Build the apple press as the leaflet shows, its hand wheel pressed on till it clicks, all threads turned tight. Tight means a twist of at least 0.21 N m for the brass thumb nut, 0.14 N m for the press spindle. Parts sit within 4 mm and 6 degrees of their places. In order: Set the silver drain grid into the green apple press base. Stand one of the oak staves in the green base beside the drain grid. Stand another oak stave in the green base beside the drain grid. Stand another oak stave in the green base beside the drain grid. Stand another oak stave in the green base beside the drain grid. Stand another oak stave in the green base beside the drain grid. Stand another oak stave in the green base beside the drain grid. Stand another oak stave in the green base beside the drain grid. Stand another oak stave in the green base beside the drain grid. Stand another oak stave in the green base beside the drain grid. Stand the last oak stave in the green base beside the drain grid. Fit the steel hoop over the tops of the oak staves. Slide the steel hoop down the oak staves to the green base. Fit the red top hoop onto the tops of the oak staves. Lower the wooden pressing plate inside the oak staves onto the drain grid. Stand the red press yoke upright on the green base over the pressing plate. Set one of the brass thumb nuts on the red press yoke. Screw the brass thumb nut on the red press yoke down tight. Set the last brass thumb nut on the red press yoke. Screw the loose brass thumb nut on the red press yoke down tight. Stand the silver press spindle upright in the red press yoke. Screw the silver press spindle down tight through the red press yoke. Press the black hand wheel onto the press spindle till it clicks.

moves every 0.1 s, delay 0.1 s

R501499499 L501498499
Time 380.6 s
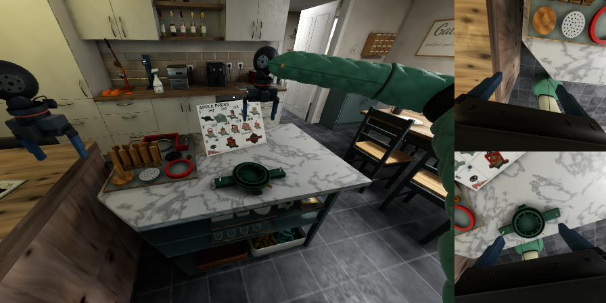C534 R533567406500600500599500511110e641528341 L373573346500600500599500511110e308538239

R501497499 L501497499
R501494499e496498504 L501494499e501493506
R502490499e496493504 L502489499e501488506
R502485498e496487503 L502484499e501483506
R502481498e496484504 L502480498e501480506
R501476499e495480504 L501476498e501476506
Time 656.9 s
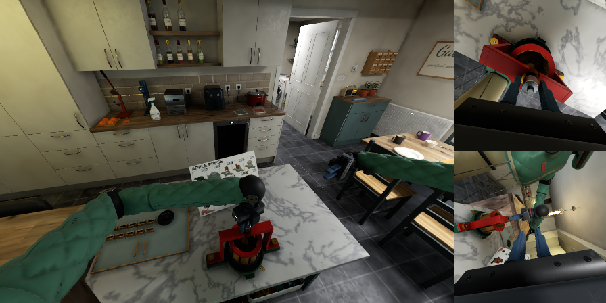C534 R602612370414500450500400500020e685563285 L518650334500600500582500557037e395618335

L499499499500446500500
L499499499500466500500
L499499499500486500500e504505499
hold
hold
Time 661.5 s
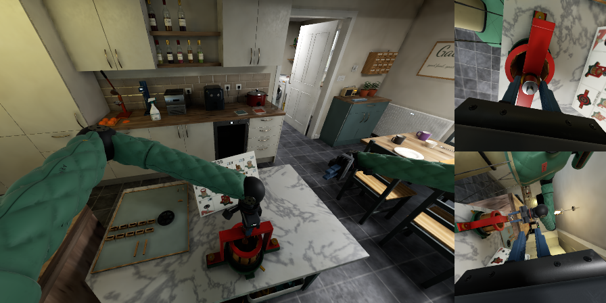C534 R602613370414500450500400500020e685563285 L518651334500600500479500598038e398564350

L499498499500496499500
L499498498500477499500
L499499498500456500500
L498499498500444500500e501515499
L499499499501442500500
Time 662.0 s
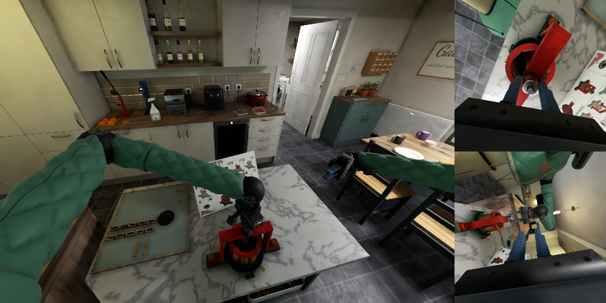C534 R602613370414500450500400500020e685563285 L518651334500600500442500581037e397567350

L499499499500442500500
L499499499500443500500
L499499499500442500500
L499499498500443500500
L499499499500442500500
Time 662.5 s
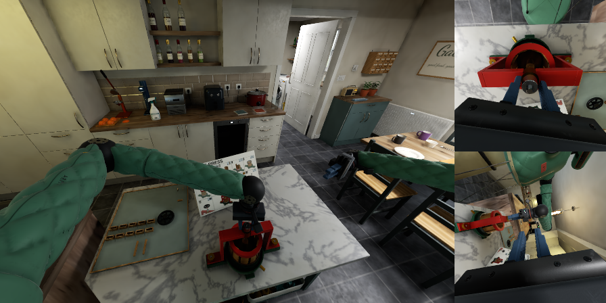C534 R602612370414500450500400500020e685563284 L518650334500600500400500492037e395574348

L499499499500442500500
L499499499500442500500e502520496
L499499498500443500500
L499499498500443500500
L499499498500442500500
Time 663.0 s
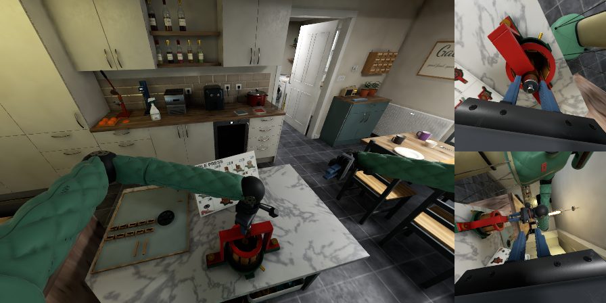C534 R602612370414500450500400500020e685563285 L518651334500600500454500411037e393585346

L499499499500442500500e502522495
L499498499500441500500
L499499499500443500500
L499499498500443500500
L500499499500442500500e504523494
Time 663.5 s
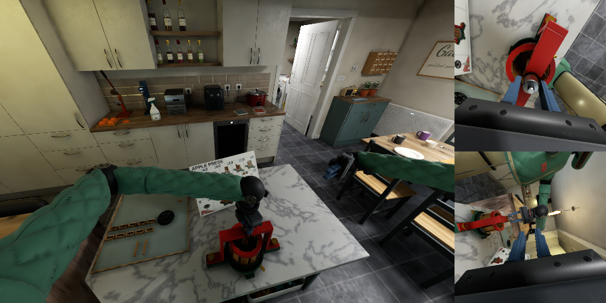C534 R602612370414500450500400500020e685563285 L518651334500600500552500415037e392596343

L499499499500443500500
L499499499500443500500
L499499498500443500500
L499499498501441500500
L499499498501442500500e507526490
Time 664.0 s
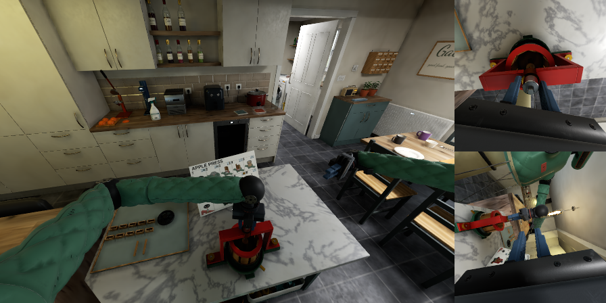C534 R602612370414500450500400500020e685563284 L518650335500600500600500500037e393609338

L499499499500443500500
L499499499500442500500
L499499499500443500500e509528487
L499499498500446500500
L499499499500465500500
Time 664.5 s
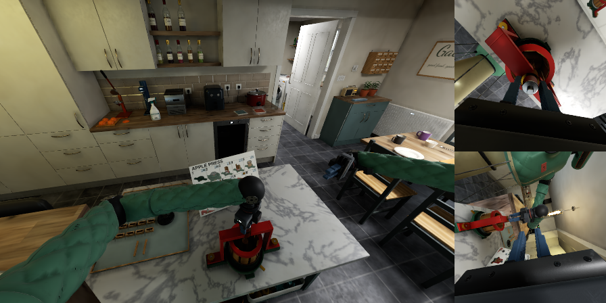C534 R602612370414500450500400500020e685563285 L518651335500600500552500585037e395624332

L500499498501486500500
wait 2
L499499499
hold
L499499499500500500463
hold
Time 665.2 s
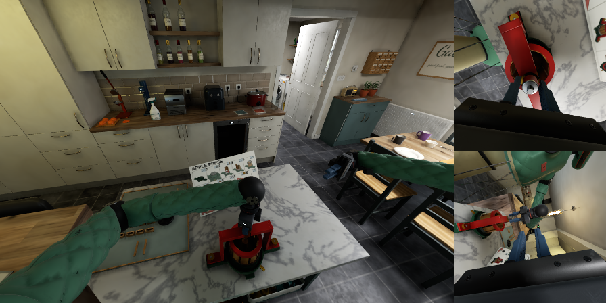C534 R602612370414500450500400500020e685563285 L518651335500600500533500594037e397629329

hold
L499498499
L499498499500513500500
L499498499500534500500e497480512
L499499499500551500500
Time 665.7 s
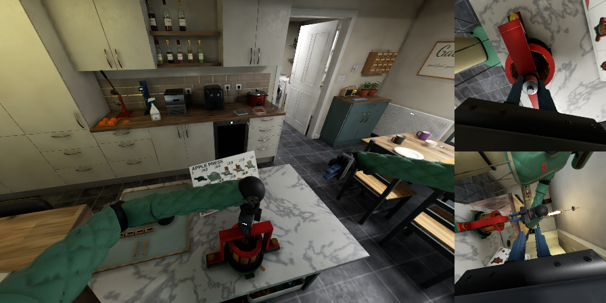C534 R602612370414500450500400500020e685563285 L518651335500600500538500593029e397628330

L499499499500557500500
L499499499500558500500e497469515
L499499499500558500500
L499499499500558500500
L499499499500556500500
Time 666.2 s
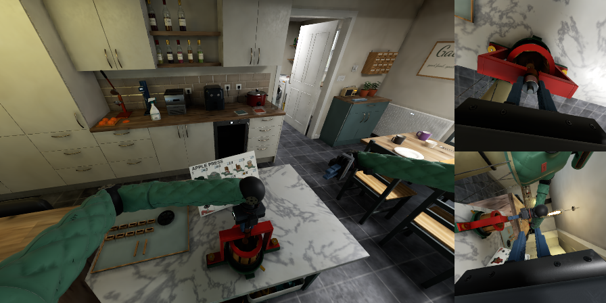C534 R602612370414500450500400500020e685563285 L519651335500600500598500521029e394613337

L498499499500558500500e500472512
L498499499500558500500
L498499499500557500500
L498499499500557500500
L498499499500558500500
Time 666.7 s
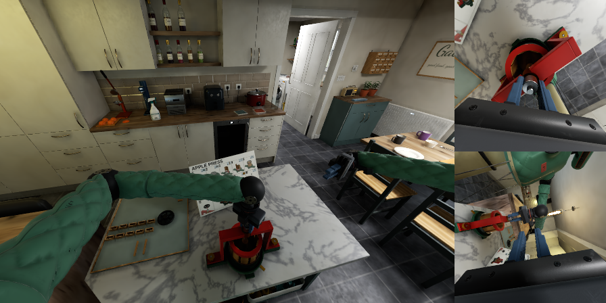C534 R602612370414500450500400500020e685563285 L518651335500600500570500429029e392600342

L498499499500558500500e504474509
L498499499500557500500
L498499499501557500500
L498499499501558500500
L498499499501557500500
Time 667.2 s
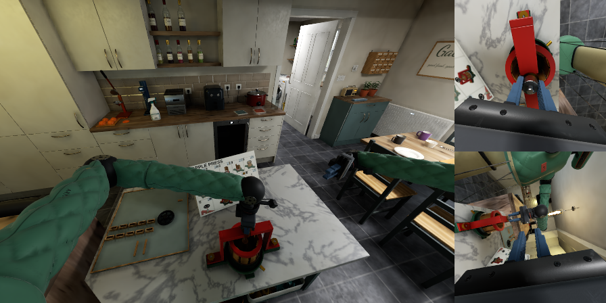C534 R602612370414500450500400500020e685563285 L519651335500600500476500403029e393588346

L498499499501558500500
L498499499501559500500
L498499499501558500500e507478506
L498499499501558500500
L498499499501559500500
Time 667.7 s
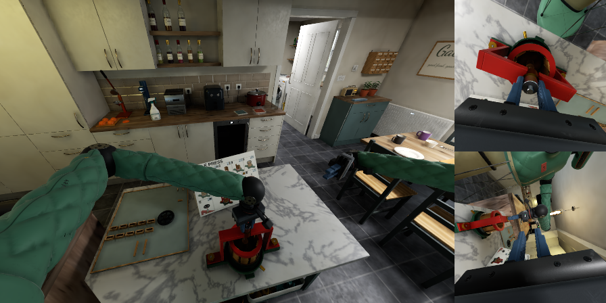C534 R602612370414500450500400500020e685563285 L518651334500600500405500469029e394578348

L498499500500558500500
L499499499500558500500
L498499498500559500500
L498499498500547500500
L498498498500525500500
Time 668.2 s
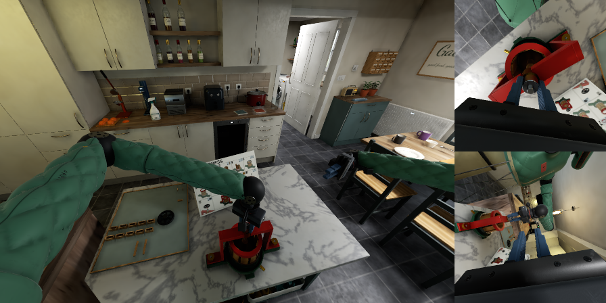C534 R602612370414500450500400500020e685563284 L518651334500600500423500564030e396568350

hold
hold
hold
L499498499501502500540
L499498499501502500540
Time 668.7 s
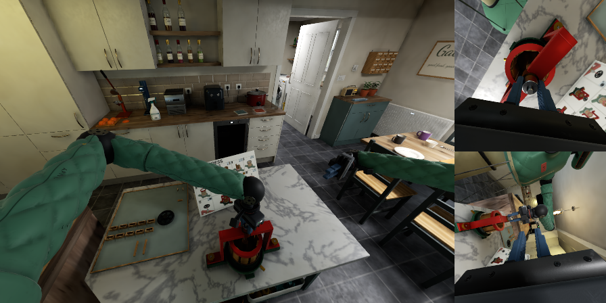C534 R602612370414500450500400500020e685563284 L518651334500600500439500579029e396567350

L499499499500501500540
L499499499500500500540
L499499499500500500539
hold
hold
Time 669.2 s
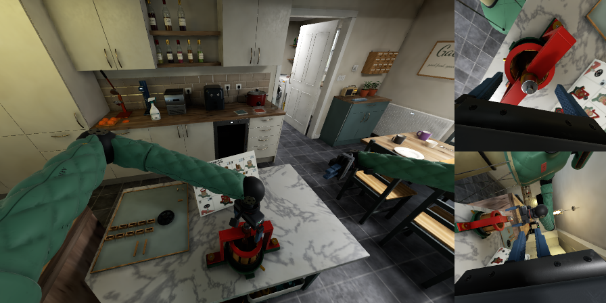C534 R602612370414500450500400500020e685563284 L518651335500600500440500580108e397567350

hold
L499491498
L499477498e503487501
L495463501500498500500e495476500
Re496503510 L487454504500494500500
L476464507500489500500
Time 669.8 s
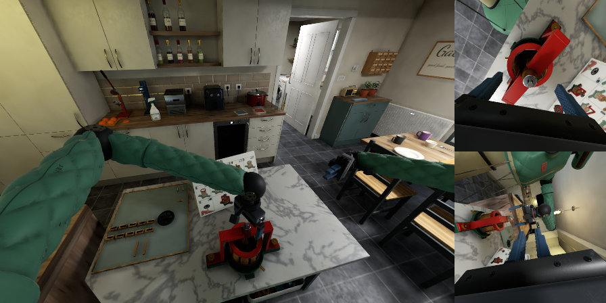C534 R602612370414500450500400500020e685563284 L518644335500600500439500579108e396561350

L467482512500485500500
L460505515500481500500
L458518517500480500500
L458524516500480500500
L459525516500480500500
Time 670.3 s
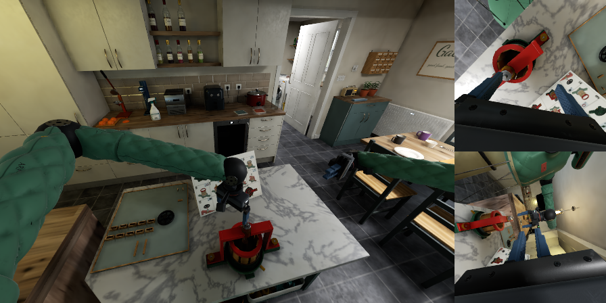C534 R602612370414500450500400500020e685563285 L502638341500600500420500560108e378557343

L460524515500481500500
L459525515500480501500
L459525515501481501500
L459524515501481500500e474514480
L459524516500480500500e474512480
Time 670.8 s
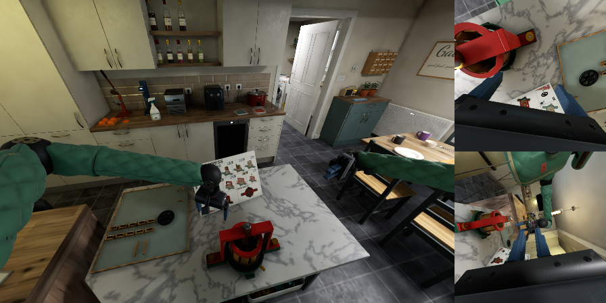C534 R602612370414500450500400500020e685563284 L482651350500600500404500529108e360566331

L459524516500480500500e478512481
L458525516500480500500
L459524516501481500500
L459525516501481500500
L460524515500481500500
